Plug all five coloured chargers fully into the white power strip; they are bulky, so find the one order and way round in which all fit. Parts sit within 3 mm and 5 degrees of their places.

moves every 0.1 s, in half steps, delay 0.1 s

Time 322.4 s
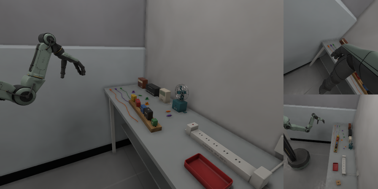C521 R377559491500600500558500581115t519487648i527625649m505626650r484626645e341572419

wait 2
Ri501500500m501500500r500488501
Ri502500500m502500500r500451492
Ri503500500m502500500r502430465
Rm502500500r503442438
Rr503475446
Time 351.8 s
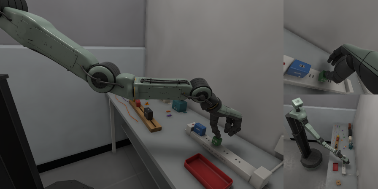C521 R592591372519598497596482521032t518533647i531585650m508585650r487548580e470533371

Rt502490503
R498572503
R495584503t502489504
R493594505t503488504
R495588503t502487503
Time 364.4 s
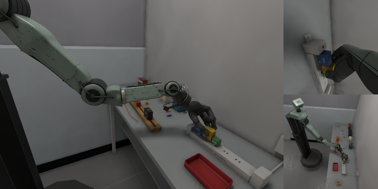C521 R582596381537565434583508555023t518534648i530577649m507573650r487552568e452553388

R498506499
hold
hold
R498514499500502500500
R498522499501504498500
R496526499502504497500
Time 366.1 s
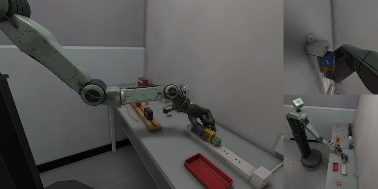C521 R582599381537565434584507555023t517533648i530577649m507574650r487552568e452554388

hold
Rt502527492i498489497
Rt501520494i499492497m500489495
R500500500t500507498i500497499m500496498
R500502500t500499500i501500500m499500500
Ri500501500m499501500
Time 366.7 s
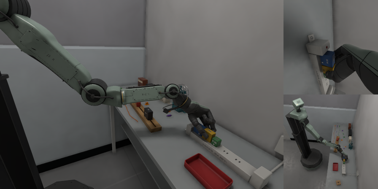C521 R582599381538565434583509556024t518533648i531578649m508574650r487552568e452553388

Ri500501500m500501500
Rt500500499i500501500
Rt500498500i500503500m500503500
Rt501495500i500506500m500508499r500498503
R500502500m500509499r500499506
Rt501498501m501506500r500499506
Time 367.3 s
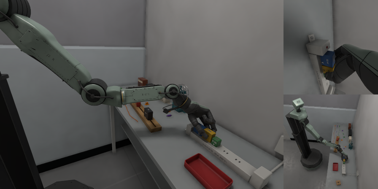C521 R582599381537565434583509556035t519528648i531583649m507581650r487551570e452553388

R500492500t501499500i500503500m501503500r500499506
R500476500t500496500i500506500m500505500r500498505
R496458502t500493500i500508501m500508500r500498505
R489440507i500505500m500506500
R470440522500504500500i500502500
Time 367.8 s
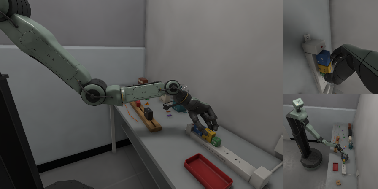C521 R581593381538565434583509556051t519522649i531592650m508591650r487548579e452554388

R443458542500506497500
R423478558500508497500
R413490564500508497500
R413498564500508497500
R413502561500510497500
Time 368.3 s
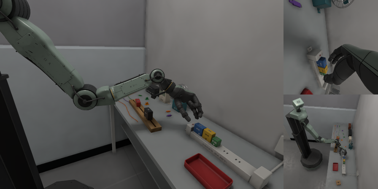C521 R566584393536565433585506552053t519520649i531592650m508592650r487548580e440562393

R414502562500510497500
R413502564497508498500
R413502564497508498500
R413502564500508497500
R414504562500508497500
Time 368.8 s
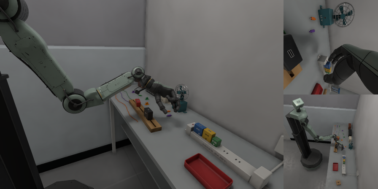C521 R540584411534563430589503545053t519520649i531592650m508592650r487548580e423569398

R414504562500510497500
R420504559498510499500
R429504553498508499500
R445508543
R461510530500504500500
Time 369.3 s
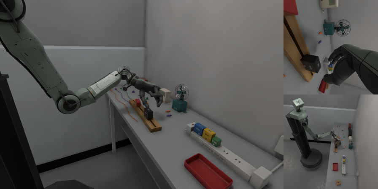C521 R518585427530562428592500539053t519520649i531592650m508592650r487548580e412572401

R475508518500504500500
R487508510
R493506505
hold
hold
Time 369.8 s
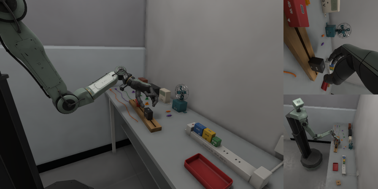C521 R513586430529562427593500537053t519520649i531592650m508592650r487548580e410573402

hold
R500518500t500502500
R500536500t501507499i500498500m500498499r500500499
R500544500500502500500t500502500i500499500m500499500r500501500
R500540500t500504500i500496500m500496500r500500501
R500534500i500495500r500500501
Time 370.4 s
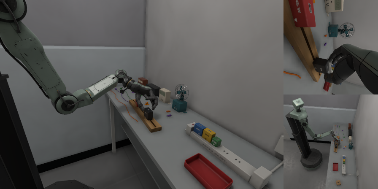C521 R513593430529562427593500537048t520524648i531591650m508591649r487548579e409573401

R500526500t500504500m500496500
R500514500t500504500i500496500m500496500
R500506500t500504500i500496500m500496500
Rt500504500i500496500m500496500
R500500500t500504500i500496500m500496500
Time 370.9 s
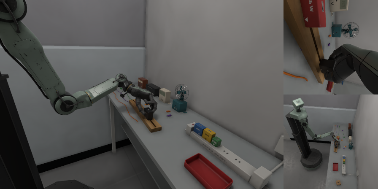C521 R513599430529562427593500537037t520529649i531584650m508585649r487548580e408573400

Rt500504500i500496500m500496500
Rt500504500i500496500m500496500
Rt500499500i500501500m500496500
Rt500509498i499497499m500497499r500500498
Rt502520494i499491498m500493497r500500496
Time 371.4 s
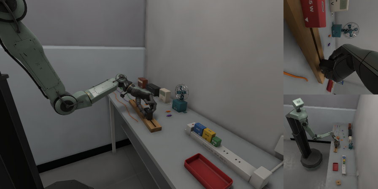C521 R513599430529562427593500537030t520531649i531580650m508580650r487548580e408573400

Rt503529490i498487496m499489495
Rt502526491m499488495r500500496
Rt502526492i498486496m499487495r500500497
R500498500r500500497
R500488500r500500497
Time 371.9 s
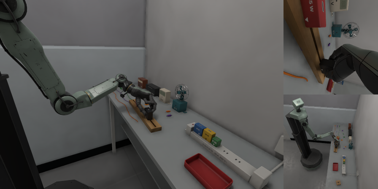C521 R513599430529562427593500537026t520535648i530580649m508580649r487548575e408573400

R500476500
R500462500r500501497
R500450500
R500438500r500501497
R500434500
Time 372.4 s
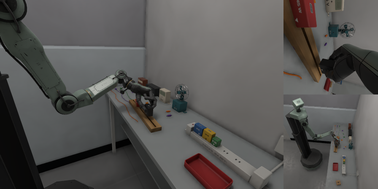C521 R513591430529562427593500537026t520535648i530580650m508580649r487549570e409573401

R500440500r500501498
R500452500
R500468500498500499500r500502499
R500482500
R500490500
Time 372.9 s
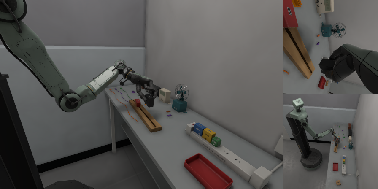C521 R513577430529562427593500537026t520535648i530580650m508580649r487551567e412571404

hold
hold
hold
B502500498
B508500494
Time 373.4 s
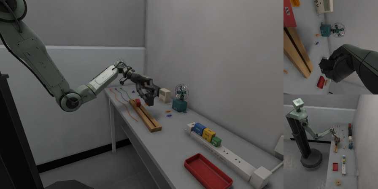C521 R513576430529561427593500537026t520535648i530580650m508580649r487552567e412571404

B517500487
B527500479
R507504498 B535499472
Rt501526491m500487495 B542499467
B548498464
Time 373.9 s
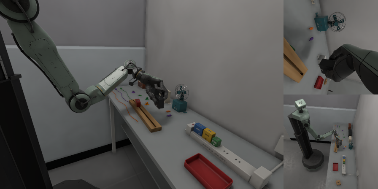C521 R530576421524561425595500530026t520535648i530580650m508580649r487552567e425571403

B553498459
B557498456
B560498455
B561497453
B561497453
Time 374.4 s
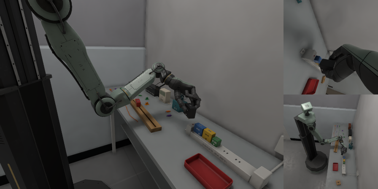C521 R566576396511561422599500514026t519535648i530580650m508580649r487552567e458571395

B558497456
R498498499 B555498459
B551498462
B546498465
B539498470
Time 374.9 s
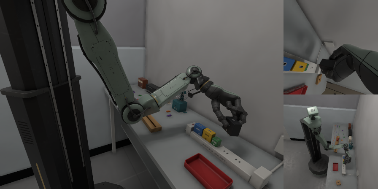C521 R597576364498561421600500498026t519535648i530580650m508580649r487552567e491571382

R497498500 B531499477
B523499484
R496496505 B514499490
hold
hold
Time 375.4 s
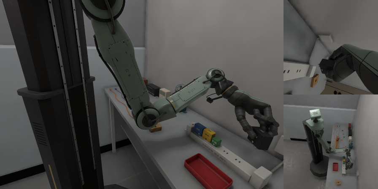C521 R609576350493562422600500491026t519535648i530580650m508580649r487552567e506571373

R496498502
hold
hold
hold
hold
